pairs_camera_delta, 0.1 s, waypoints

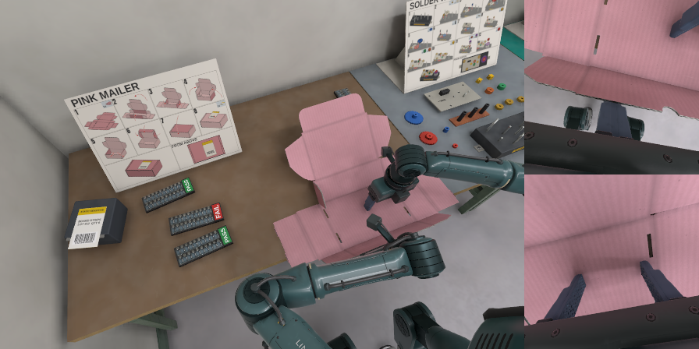R 346 78 826, 4 52 85, 94 -31 14, 79. L 274 203 716, -7 26 96, 94 -32 15, 0. Base. Camera 1572, -5 -53 -85

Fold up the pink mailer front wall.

R: position x=+3 y=+8 z=+9 rotation rx=-0.1 ry=-0.4 rz=-0.1 grip=+1 | L: position x=-13 y=-33 z=+4 rotation rx=+3.2 ry=-1.2 rz=+0.3 | base forward=+0 left=+0 turn_left=+0.0
